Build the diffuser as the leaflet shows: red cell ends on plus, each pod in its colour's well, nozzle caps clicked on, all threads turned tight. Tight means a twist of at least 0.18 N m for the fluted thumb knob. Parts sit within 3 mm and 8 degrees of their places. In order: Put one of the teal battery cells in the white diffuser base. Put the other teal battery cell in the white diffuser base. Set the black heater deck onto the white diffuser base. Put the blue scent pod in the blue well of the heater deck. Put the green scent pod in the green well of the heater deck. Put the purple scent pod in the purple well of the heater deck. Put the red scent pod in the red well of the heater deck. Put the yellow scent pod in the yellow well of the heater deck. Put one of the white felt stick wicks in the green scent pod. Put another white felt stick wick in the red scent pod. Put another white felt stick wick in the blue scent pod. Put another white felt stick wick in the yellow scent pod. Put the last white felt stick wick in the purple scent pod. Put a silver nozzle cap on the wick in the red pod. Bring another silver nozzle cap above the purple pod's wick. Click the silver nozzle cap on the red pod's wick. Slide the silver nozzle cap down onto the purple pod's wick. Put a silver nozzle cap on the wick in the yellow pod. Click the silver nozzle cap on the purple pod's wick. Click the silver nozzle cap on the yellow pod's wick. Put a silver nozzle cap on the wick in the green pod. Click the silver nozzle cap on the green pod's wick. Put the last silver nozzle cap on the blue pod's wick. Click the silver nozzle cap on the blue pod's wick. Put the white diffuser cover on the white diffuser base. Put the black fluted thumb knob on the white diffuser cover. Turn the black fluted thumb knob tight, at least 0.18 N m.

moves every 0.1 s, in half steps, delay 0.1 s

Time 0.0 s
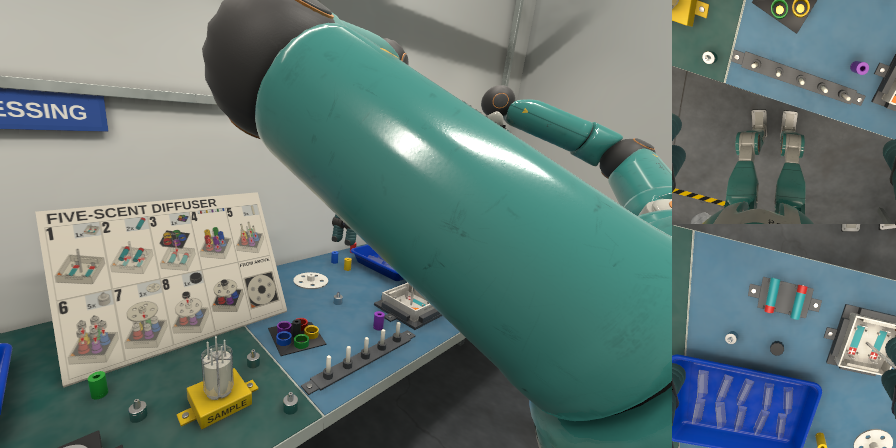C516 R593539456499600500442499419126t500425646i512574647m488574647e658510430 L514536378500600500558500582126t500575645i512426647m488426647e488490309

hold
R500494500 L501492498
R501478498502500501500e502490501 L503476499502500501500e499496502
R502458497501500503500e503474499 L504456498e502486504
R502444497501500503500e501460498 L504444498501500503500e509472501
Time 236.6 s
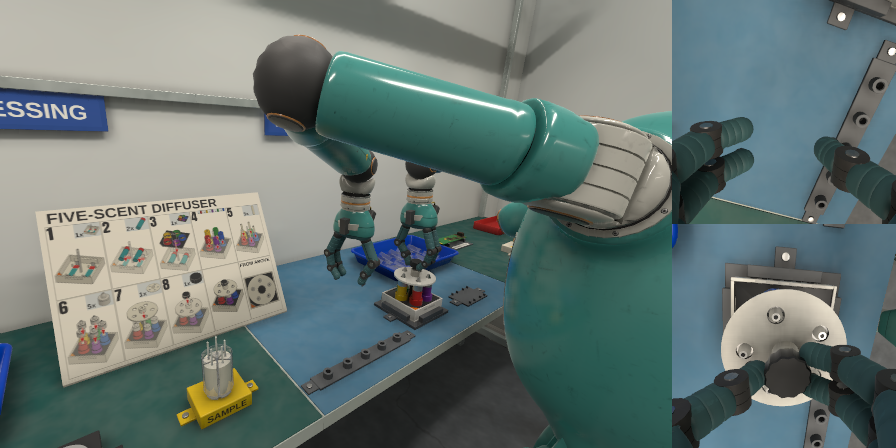C516 R551575435503600495556494417019t500482645i512518646m488518646e610500477 L510574411499600501581501441039t500529645i512472646m488472646e488489345

R503502499501610498500
R503502499501608498500
R504502498500608500500
R504502498500602500500
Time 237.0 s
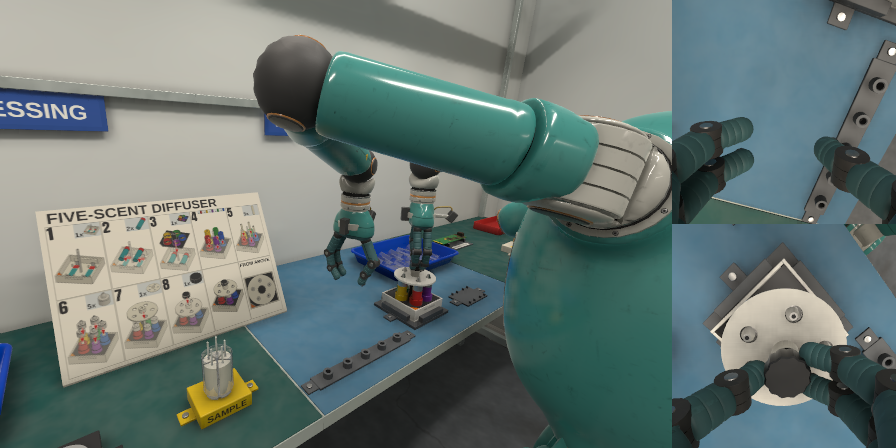C516 R551575435499600494477494403019t500482645i512518646m488518646e612498478 L510574411499600501581501441039t500529645i512472646m488472646e488489345

R502502497500564500500
R501502498
hold
hold
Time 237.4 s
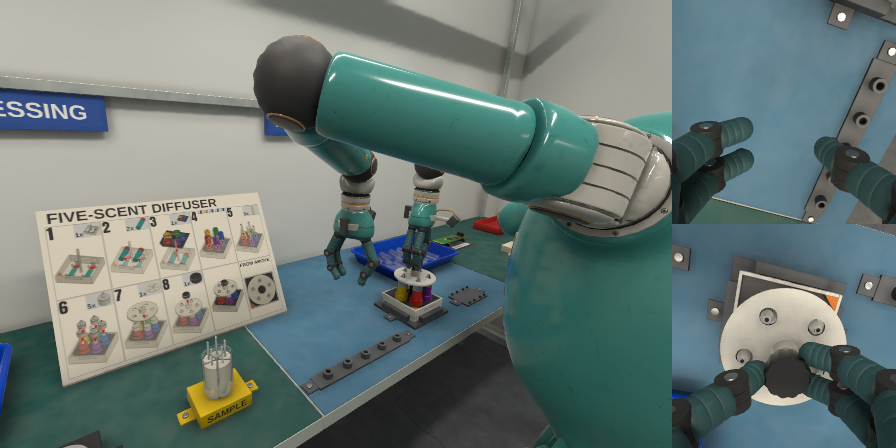C516 R551575435497600495442494419020t500481645i512518646m488518646e612497479 L510574411499600501581501441039t500529645i512472646m488472646e488489345

Rt500513495i500490496m500489496
Rt500501500i500499500m500499500
Rt500499500i500501500m500501500
Rt500498500i500503500m500503500
Rt500497500i500504500m500504500
Rt500497500
hold
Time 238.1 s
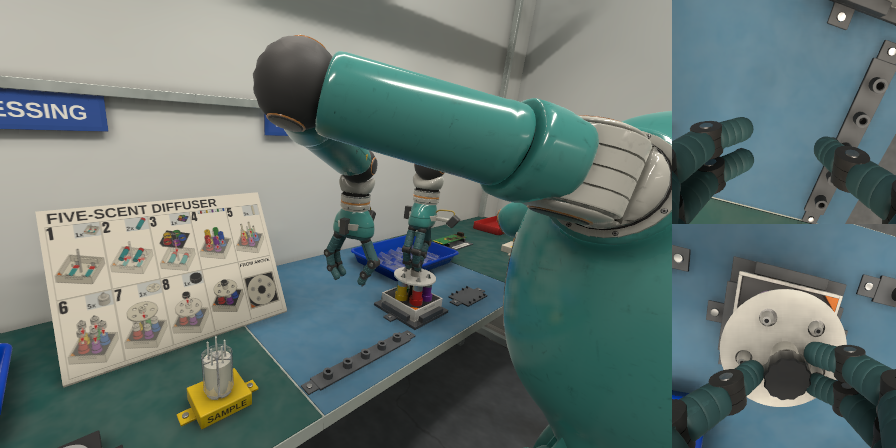C516 R552576435497600495442494419028t500477645i512522646m488522647e612497479 L510574411499600501581501441039t500529645i512472646m488472646e488489345

Rt500498500i500502500m500502500
hold
Rt500499500
R500500500500476500500t500499500m500501500
R499500502500432500500
R497500501500402500500
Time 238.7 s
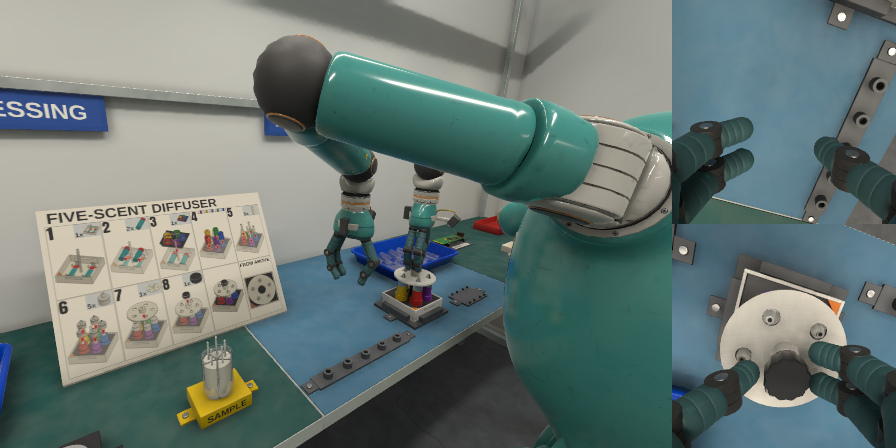C516 R552576435498600495463494407032t500475645i512524646m488524647e612498479 L510574411499600501581501441039t500529645i512472646m488472646e488489345

R497500501500392500500
R497500501500390500500
R497500501500392500500
R497500498500390500500
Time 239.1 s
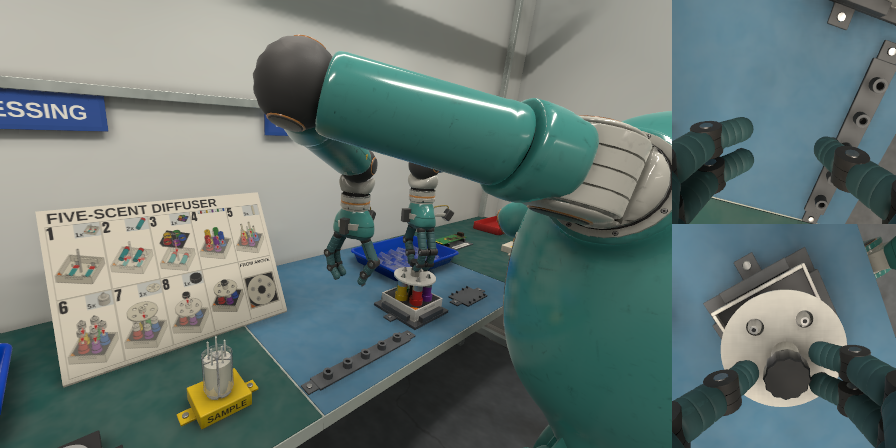C516 R551576435503600495543494410032t500475645i512524646m488524647e610501478 L510574411499600501581501441039t500529645i512472646m488472646e488489345

R497500498500390500500
R498500499500390500500
R499500497499392502500
R499500497499392502500
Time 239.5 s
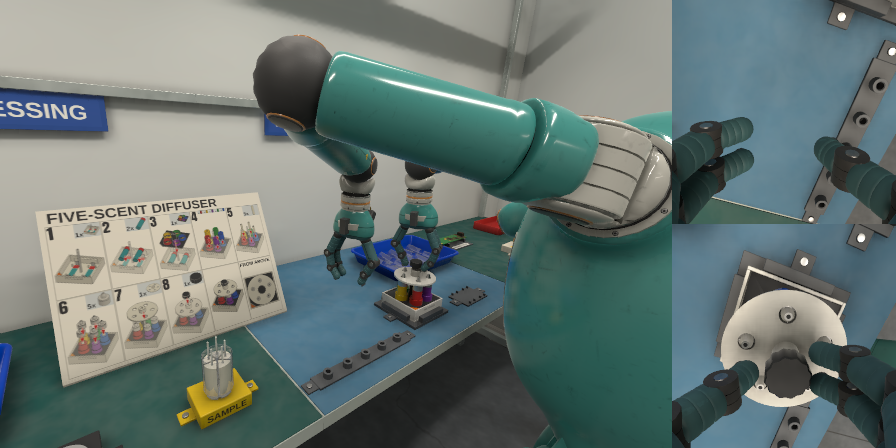C516 R551576435505600499596495472032t500475645i512524646m488524647e608502476 L510574411499600501581501441039t500529645i512472646m488472646e488489345

R499500497500392500500
R499500497500390500500
R499500497500390500500
R501500498500390500500
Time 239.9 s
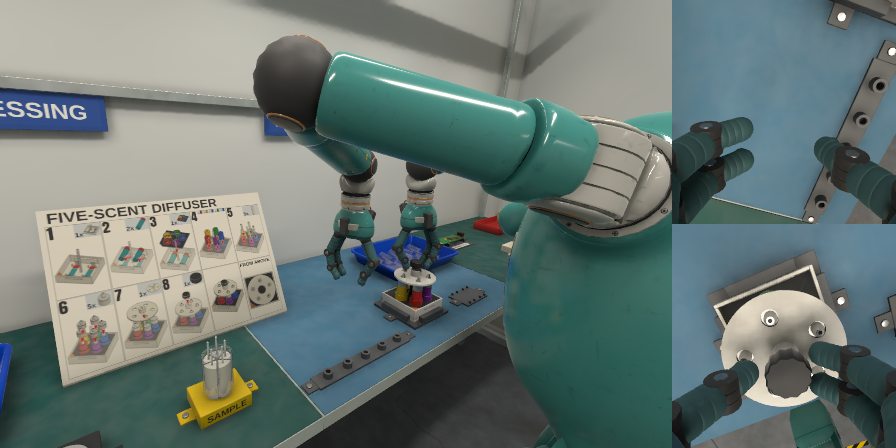C516 R550576434504600503585494552032t500475645i512524646m488524647e607503475 L510574411499600501581501441039t500529645i512472646m488472646e488489345

R502500497500392500500
R501500498499392502500e505494503
R503498499499392502500
R503498499500392500500
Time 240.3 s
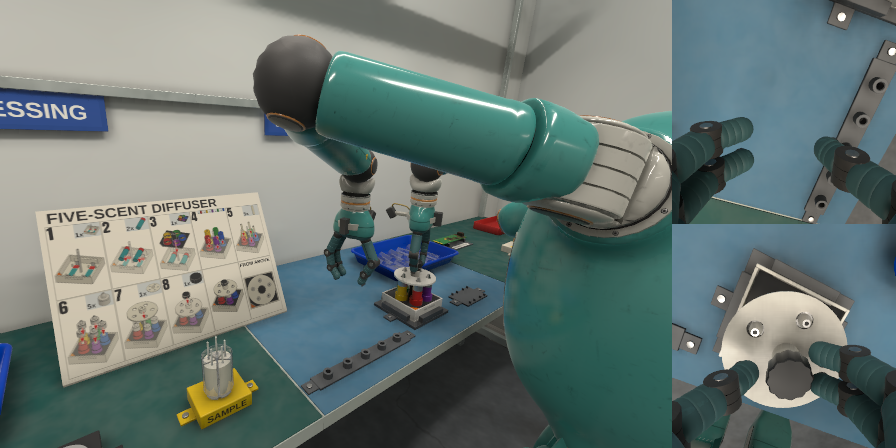C516 R551575434500600505519495598032t500475645i512524646m488524647e608502476 L510574411499600501581501441039t500529645i512472646m488472646e488489345

R503500499500392500500
R502500501500392500500
R503500502500392500500
R503500502500390500500
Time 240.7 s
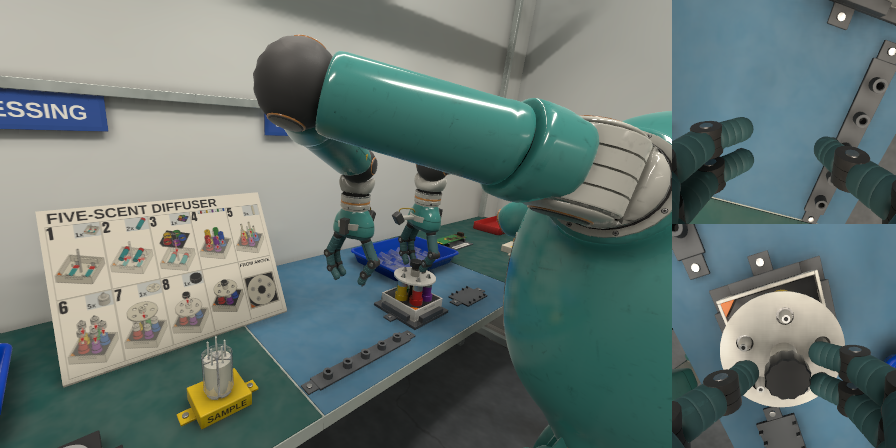C516 R551575434496600504441494580032t500475645i512524646m488524647e610503478 L510574411499600501581501441039t500529645i512472646m488472646e488489345

R502500501500390500500
R502500501500390500500
R501500503500390500500
R501500503500392500500
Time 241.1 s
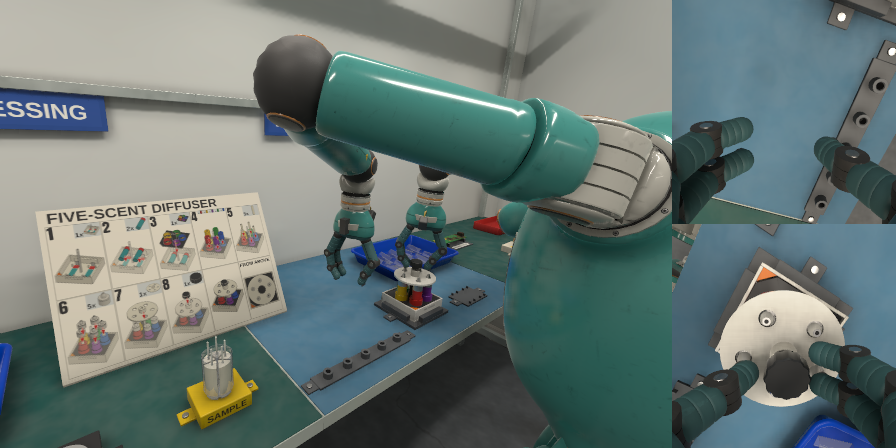C516 R552575434494600500401494510032t500475645i512524646m488524647e613504480 L510574411499600501581501441039t500529645i512472646m488472646e488489345

R501500503500390500500
R501500503500416500500t500504500i500495500m500495500
R499500502500460500500
Rt500504500m500495500
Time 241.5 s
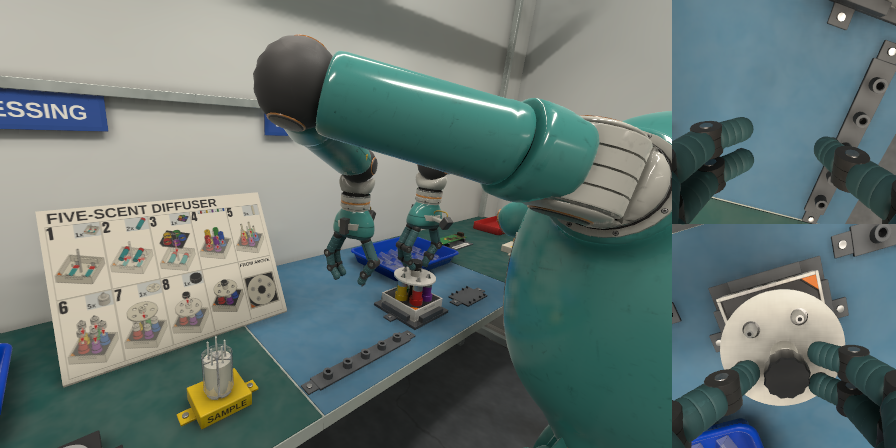C516 R552575435495600497412494453027t500477645i512521646m488521647e614505480 L510574411499600501581501441039t500529645i512472646m488472646e488489345

Rt500504500i500495500m500495500
Rt500499500i500495500m500494500
Rt500501500i500499500m500499500
Rt500510496i500493497m500492497
Rt500521492i500487495m500486494
Rt500527487i500481492m500480491
Rt500525488
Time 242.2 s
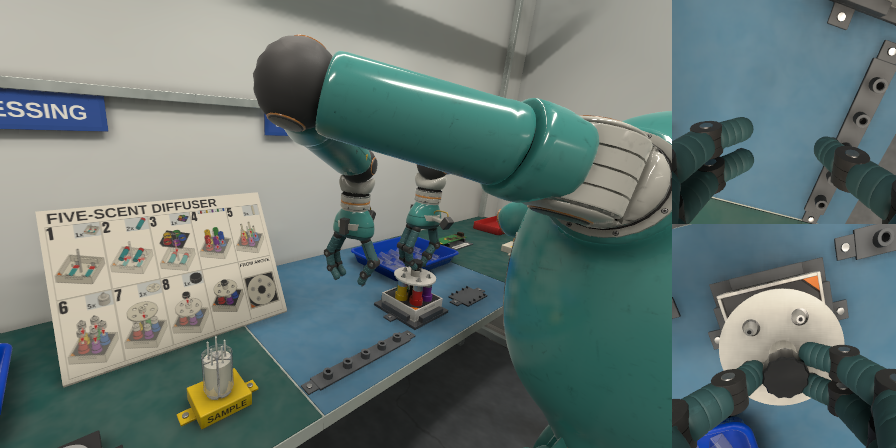C516 R552575435495600497412494453020t500481645i512517646m488518646e614505480 L510574411499600501581501441039t500529645i512472646m488472646e488489345

Rt500525488i500480492m500480492
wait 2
R501500498500546500500
R501500498500592500500
R499500497501606498500e491488495
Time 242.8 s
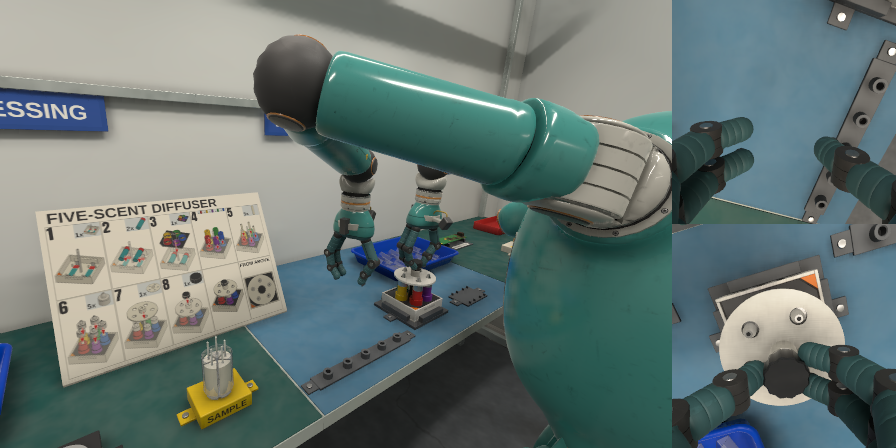C516 R552575435494600498403494475019t500481644i512517646m488517646e613504480 L510574411499600501581501441039t500529645i512472646m488472646e488489345

R499500497501610498500
R499500497500610500500
R499500497500610500500
R498500496500610500500
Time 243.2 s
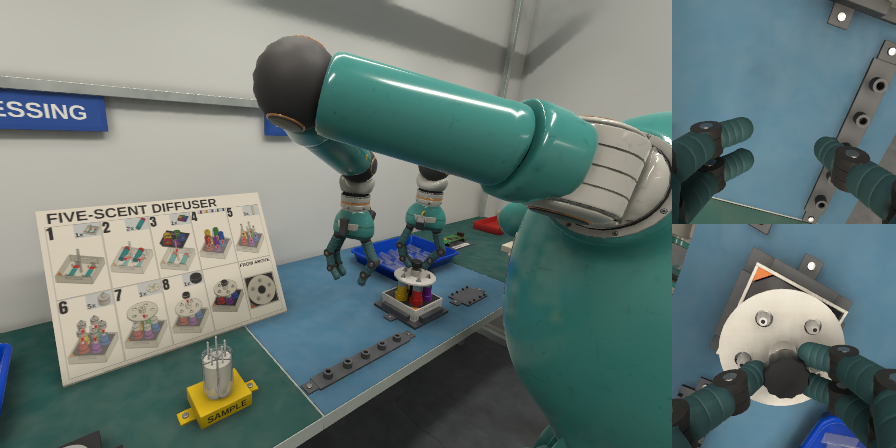C516 R552575434495600503416494554019t500481644i512517646m488517646e611503478 L510574411499600501581501441039t500529645i512472646m488472646e488489345

R498500496500610500500
R497500498500610500500
R497500498500610500500e489494491
R497500498500608500500
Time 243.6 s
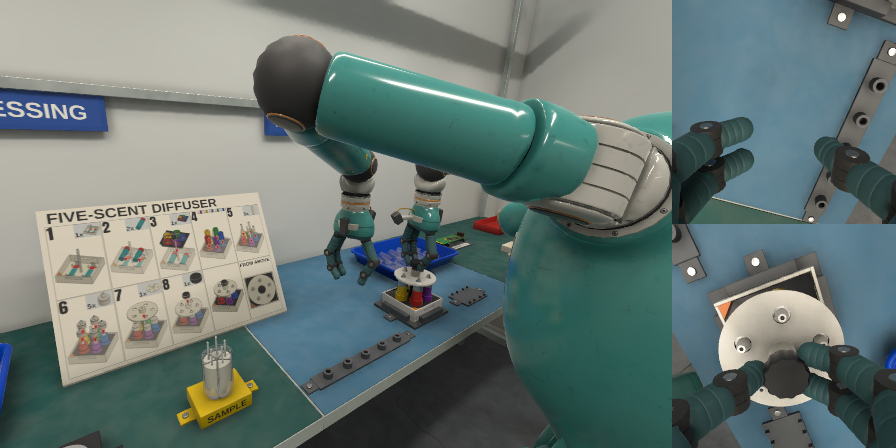C516 R551576434499600505484494599019t500481644i512517646m488518646e608502476 L510574411499600501581501441039t500529645i512472646m488472646e488489345

R496500500500608500500
R497500501500610500500 L500500500
R497500501500610500500
R497502501500608500500
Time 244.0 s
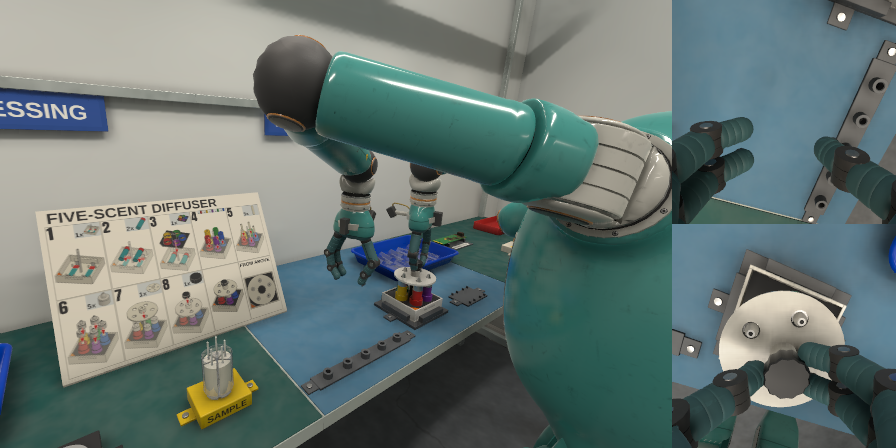C516 R551576434503600505562494578019t500481644i512517646m488518646e607503475 L510574411499600501581501441039t500529645i512472646m488472646e488489345

R497502501500608500500
R497500501500610500500
R499500502500610500500e503492502
R499502502500608500500
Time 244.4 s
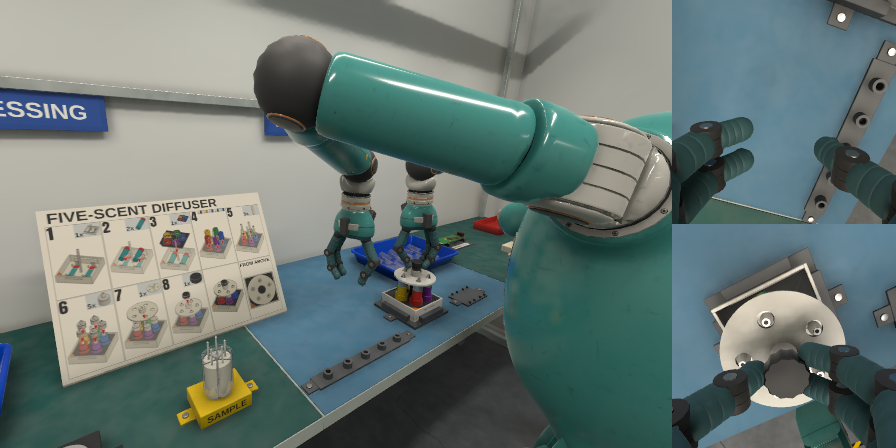C516 R551576435506600501600494507019t500481644i512517646m488518646e608502476 L510574411499600501581501441039t500529645i512472646m488472646e488489345

R499502502502610501500
R501502503502610501500
R501502503500610500500
R502502501500610500500
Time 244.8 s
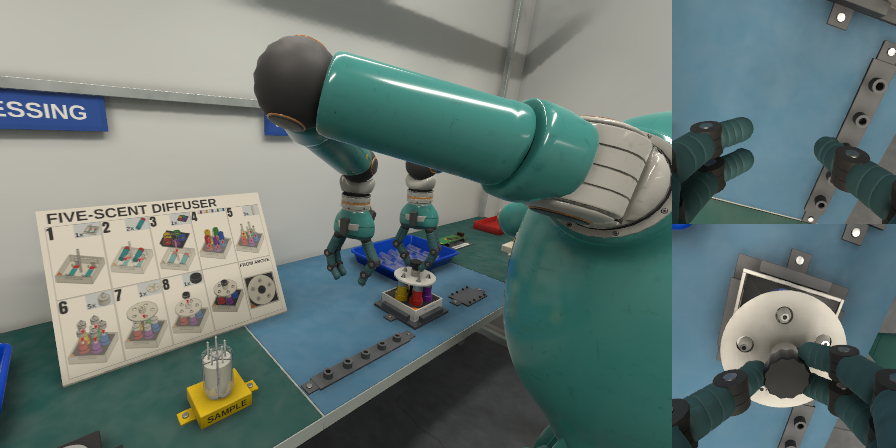C516 R551576435504600497572495431019t500481644i512517646m488518646e609501477 L510574411499600501581501441039t500529645i512472646m488472646e488489345

R502502501500608500500
R502502501500610500500
R502502501500608500500
R503502499500610500500e506482501
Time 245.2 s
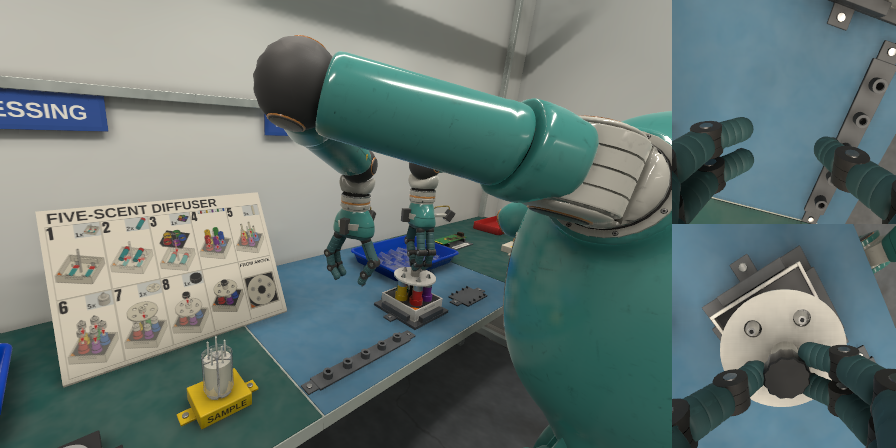C516 R551576435500600494497494400019t500481644i512517646m488518646e612499479 L510574411499600501581501441039t500529645i512472646m488472646e488489345

R503502499501602498500
R501502498501564498500
R500502500
hold
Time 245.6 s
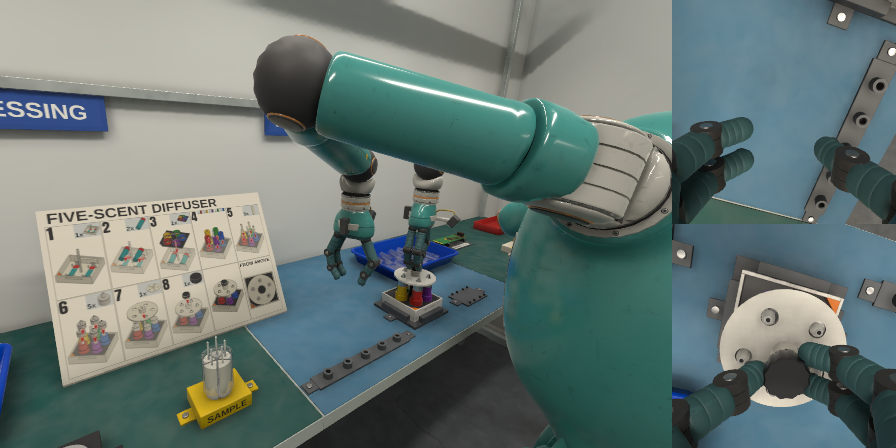C516 R552576435497600495442495419019t500481644i512517646m488518646e612497478 L510574411499600501581501441039t500529645i512472646m488472646e488489345

R500502500500500500500
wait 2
Rt500518493i500485494m500484494
Rt500506498i500495498m500494498
Rt500499500i500501500m500501500
Rt500498500i500502500m500502500
Rt500497500i500503500m500503500
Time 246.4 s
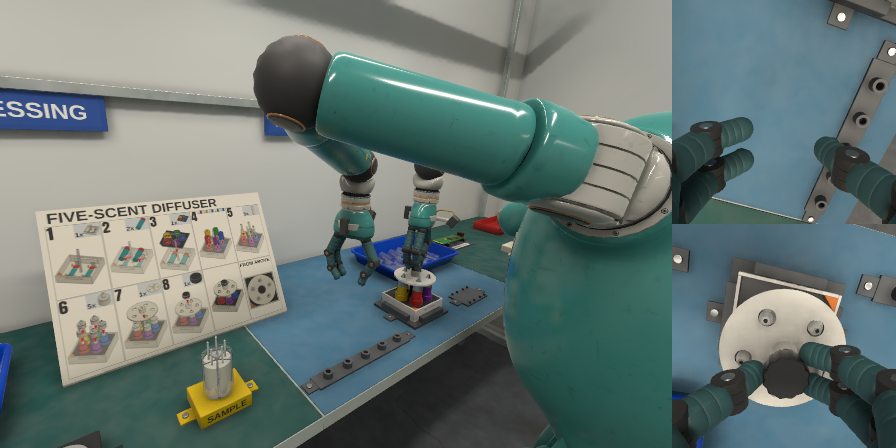C516 R551576435497600495441494419023t500479645i512519646m488519647e612497478 L510574411499600501581501441039t500529645i512472646m488472646e488489345

Rt500497500i500503500m500503500
Ri500503500m500503500
Rt500499500i500503500m500503500
R500500500500492500500
R499500502500454500500t500499500i500502500m500502500
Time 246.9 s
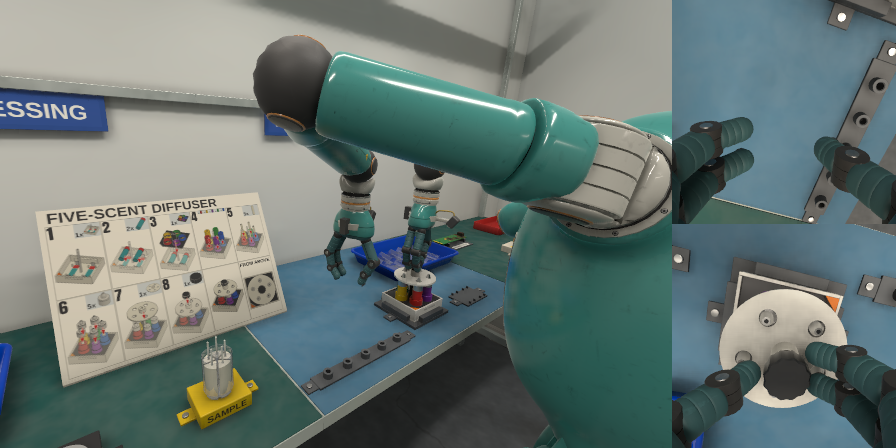C516 R552576435497600495442495418029t500476645i512523646m488523647e612497478 L510574411499600501581501441039t500529645i512472646m488472646e488489345

R497500501500412500500
R497500501500394500500t500499501
R497500501500390500500
R497500501499392502500
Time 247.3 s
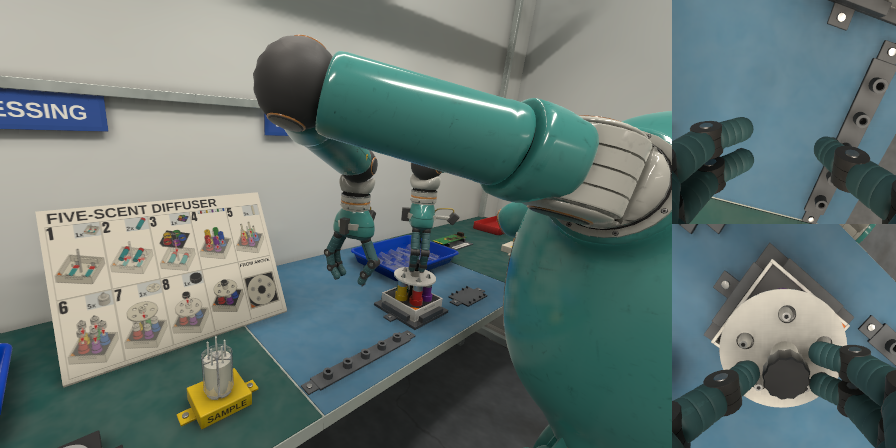C516 R551576435501600495503495400032t500475645i512524646m488524647e611500478 L510574411499600501581501441039t500529645i512472646m488472646e488489345

R498500499499392502500
R498500499500390500500
R497500498500390500500
R497500498500392500500
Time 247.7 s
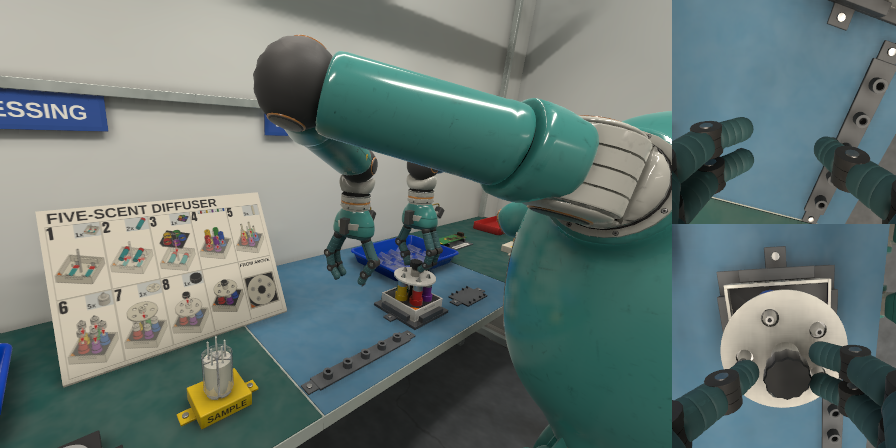C516 R551576435504600496569495428032t500475646i512524646m488525647e610501477 L510574411499600501581501441039t500529645i512472646m488472646e488489345

R499500497500390500500
R499500497500390500500
R499500497500392500500
R501500498500392500500
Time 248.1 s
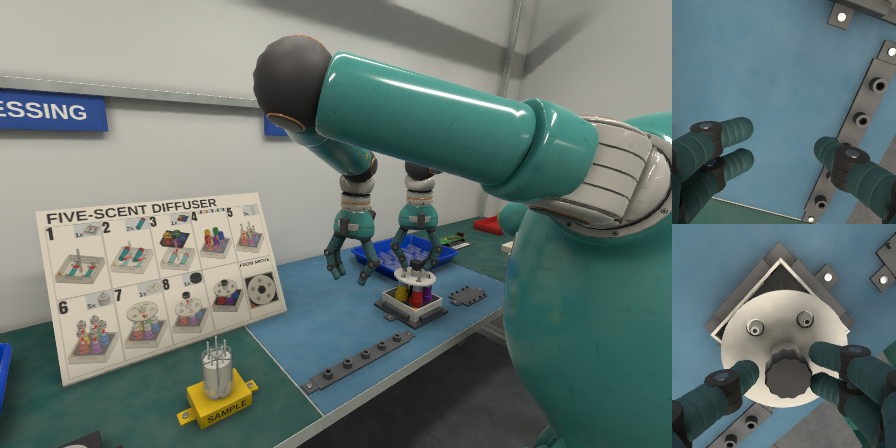C516 R550576435505600501599495513032t500475646i512524646m488525647e607503475 L510574411499600501581501441039t500529645i512472646m488472646e488489345

R502500497499392502500
R502500497499390502500
R501498498500390500500
R501498498500392500500
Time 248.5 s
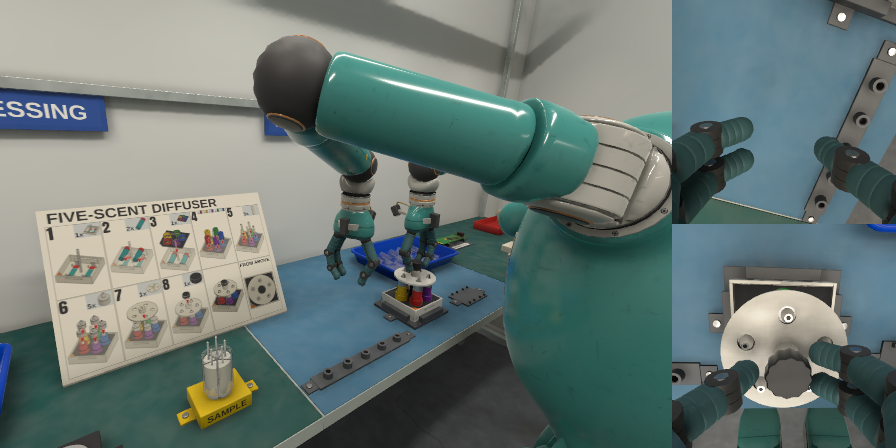C516 R551576434502600505557495582032t500475646i512524646m488525647e608503476 L510574411499600501581501441039t500529645i512472646m488472646e488489345

R503500499500390500500
R503500499500392500500
R503500499500392500500
R502500501500392500500e511494509
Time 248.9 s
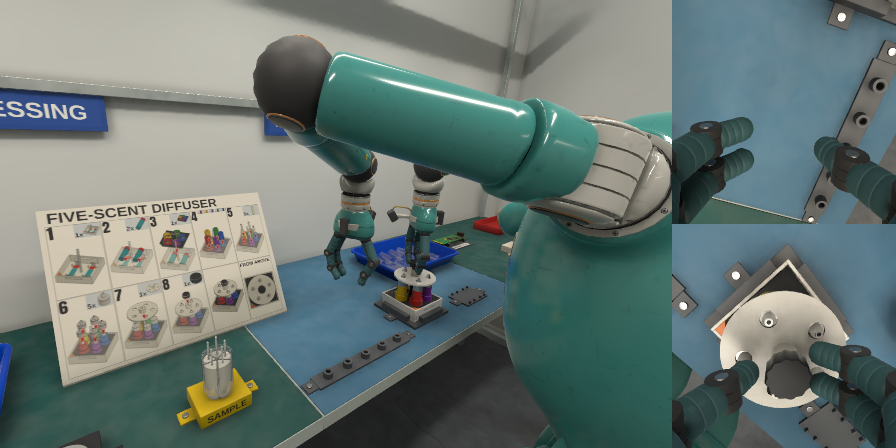C516 R551576434498600505478494597032t500475646i512524646m488525647e609503477 L510574411499600501581501441039t500529645i512472646m488472646e488489345

R503500502500390500500
R503500502500390500500
R501500503498392499500
R501500503498392499500
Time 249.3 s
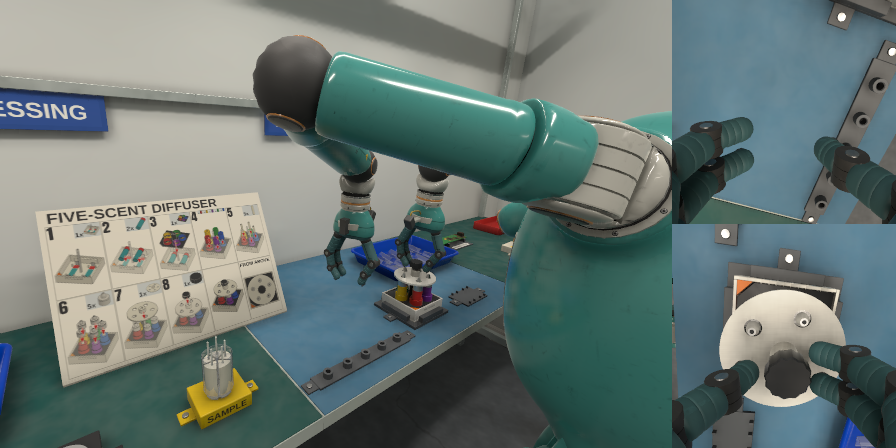C516 R552576434495600503413494549032t500475646i512524646m488525647e612503479 L510574411499600501581501441039t500529645i512472646m488472646e488489345

R501500503500390500500
R501500503500390500500
R501500503500398500500t500505500i500496500m500495500
R501500503500438500500t500506500
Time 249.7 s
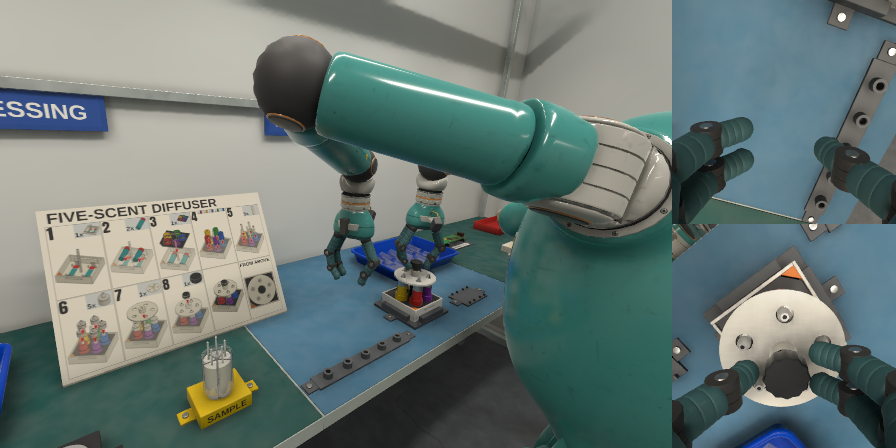C516 R552576435495600498405495470032t500475646i512524646m488524647e613504480 L510574411499600501581501441039t500529645i512472646m488472646e488489345

R500500500500478500500t500506500i500496500m500495500
Rt500506500i500496500m500495500
Rt500501499i500495500m500499499
Rt500503499i500499500m500498499
